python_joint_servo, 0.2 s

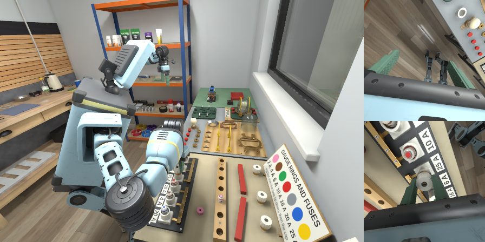R joints 103 85 -66 141 -85 96 17, 322 -343 932, 0 0 -100, -63 77 0, 33. L joints 160 47 -103 93 -61 106 -133, 479 282 1157, 0 0 -100, 0 -100 0, 110. Torso joints 379. Base. Camera 164 -874 1461, 30 83 -47, 93 -37 -6
right.servo_j([1.800, 1.482, -1.160, 2.466, -1.483, 1.672, 0.297])
right.gripper.move(0.033)
left.servo_j([2.794, 0.826, -1.800, 1.629, -1.069, 1.847, -2.322])
left.gripper.move(0.110)
torso.move(0.379)
base.move(0.000, 0.000, 0.000)

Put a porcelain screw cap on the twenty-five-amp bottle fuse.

right.servo_j([1.777, 1.481, -1.140, 2.466, -1.487, 1.673, 0.797])
right.gripper.move(0.000)
